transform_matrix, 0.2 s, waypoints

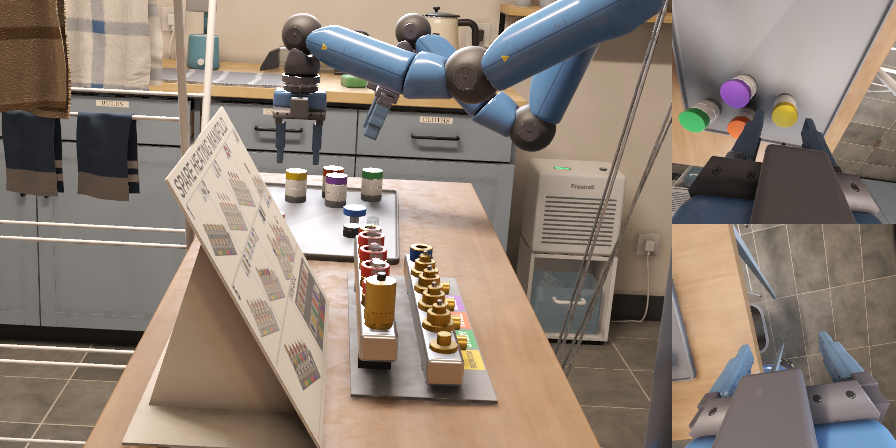R 518 -323 953, 34 0 -94, 0 -100 0, 94. L 659 -5 949, 0 0 -100, 100 1 0, 55. Base. Camera 581 1864 1338, 0 -96 -27, -100 -1 5
right matrix: 0.940 -0.001 0.342 0.518 -0.001 -1.000 0.000 -0.323 0.342 0.000 -0.940 0.953; gripper: 0.094
left matrix: -0.009 1.000 0.000 0.659 1.000 0.009 0.002 -0.005 0.002 0.000 -1.000 0.949; gripper: 0.055
base: 0.000 0.000 0.000

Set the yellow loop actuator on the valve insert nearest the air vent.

left matrix: -0.009 1.000 0.000 0.661 1.000 0.009 0.002 -0.006 0.002 0.000 -1.000 0.944
